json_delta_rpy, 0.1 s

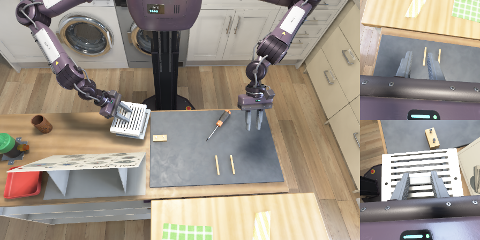R 397 -177 123, 13 64 -76, 98 -20 0, 39. L 547 315 268, 64 4 -76, 5 -100 -1, 28. Base. Camera 916 -11 1000, -48 6 -87, 6 100 4

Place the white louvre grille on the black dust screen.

{"right": {"position": {"x": 0.8, "y": 5.3, "z": -3.7}, "grip": 0.27}}
